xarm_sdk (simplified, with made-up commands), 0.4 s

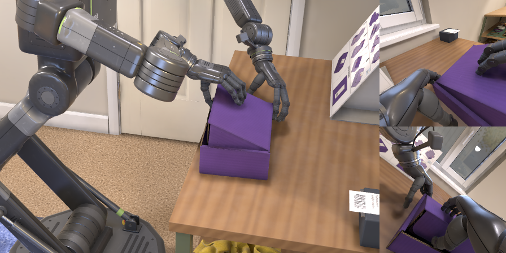R 431 16 873, 37 2 -93, 92 6 38, 67, tips 14 6 124, 21 88 126, 4 88 125, -13 85 122, -28 85 109. L 515 94 818, -22 -45 -87, -90 44 0, 96, tips 15 12 123, 21 -99 126, 4 -106 126, -12 -107 122, -28 -103 103. Base. Camera 678 -1459 1662, -20 84 -50, 97 24 2
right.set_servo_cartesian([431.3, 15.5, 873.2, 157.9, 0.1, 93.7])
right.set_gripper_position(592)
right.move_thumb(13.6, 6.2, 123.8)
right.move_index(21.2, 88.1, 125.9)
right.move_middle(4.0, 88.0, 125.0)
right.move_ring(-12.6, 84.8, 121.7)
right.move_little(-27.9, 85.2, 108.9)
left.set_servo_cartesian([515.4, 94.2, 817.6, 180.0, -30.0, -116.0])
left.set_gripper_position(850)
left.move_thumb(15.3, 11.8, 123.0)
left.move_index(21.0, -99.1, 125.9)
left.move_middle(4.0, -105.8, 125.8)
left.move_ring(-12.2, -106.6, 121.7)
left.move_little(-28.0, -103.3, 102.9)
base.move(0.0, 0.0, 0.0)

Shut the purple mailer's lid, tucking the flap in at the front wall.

right.set_servo_cartesian([426.1, 14.4, 868.2, 161.6, 0.0, 93.8])
right.set_gripper_position(571)
right.move_thumb(13.7, 6.9, 123.8)
right.move_index(21.3, 88.3, 126.2)
right.move_middle(4.1, 88.1, 125.0)
right.move_ring(-12.6, 84.5, 121.2)
left.set_servo_cartesian([513.8, 94.0, 816.5, 179.7, -30.0, -116.2])
left.move_thumb(15.0, 11.1, 123.8)
left.move_index(21.6, -93.0, 127.1)
left.move_middle(4.1, -106.0, 125.8)
left.move_ring(-12.1, -106.6, 121.7)
left.move_little(-27.6, -103.8, 102.7)
